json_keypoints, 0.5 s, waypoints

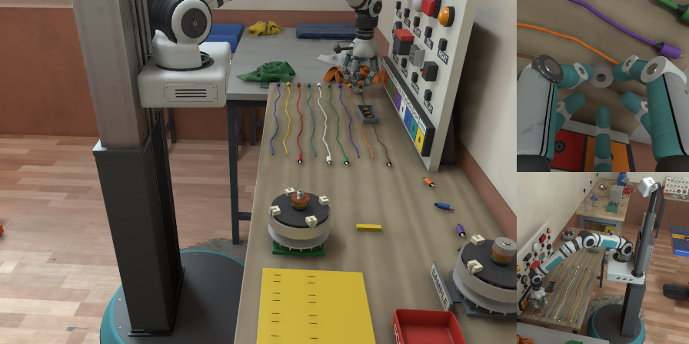R 608 416 50, 0 0 -100, 61 79 0, 42, tips 0 -29 147, 28 -9 146, 17 24 147, -17 24 146, -28 -9 146. Base. Camera 235 -1089 565, 1 86 -51, 100 -1 0
{"arm": {"points": [608.7, 416.7, 169.9, 589.4, 391.8, 50.0, 627.5, 441.1, 49.8], "thumb": [0.0, -29.2, 146.8], "index": [28.1, -8.9, 146.5], "middle": [17.2, 23.6, 146.6], "ring": [-16.9, 23.6, 146.3], "little": [-27.8, -9.1, 146.4]}, "base": [0.0, 0.0, 0.000]}

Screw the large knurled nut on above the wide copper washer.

{"arm": {"points": [609.0, 414.7, 155.9, 590.4, 391.2, 36.0, 626.4, 437.6, 35.8], "thumb": [0.0, -26.2, 145.8], "index": [24.6, -7.9, 145.4], "middle": [14.7, 20.6, 145.6], "ring": [-15.4, 21.2, 145.3], "little": [-25.3, -8.2, 145.3]}, "base": [-0.4, 0.5, 0.000]}
